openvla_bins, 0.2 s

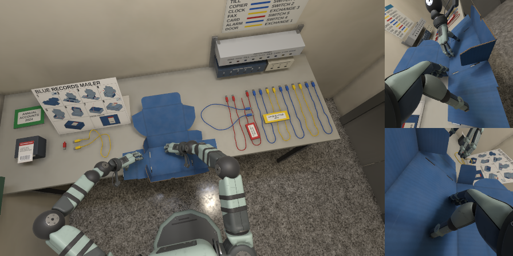R -102 140 1252, -2 34 94, -96 -26 7, 81, tips 13 -8 104, 17 88 105, 4 85 105, -10 90 102. L -306 186 1168, 7 30 95, -77 62 -14, 81, tips 13 10 103, 18 -89 104, 3 -89 105, -10 -90 102. Base. Camera 2084, 0 -35 -94

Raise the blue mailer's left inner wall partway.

128 128 128 128 128 128 255 128 128 128 128 128 128 128 128 128 128 128 128 110 147 130 144 148 120 247 128 124 129 128 133 129 128 133 128 128 133 128 128 128 128
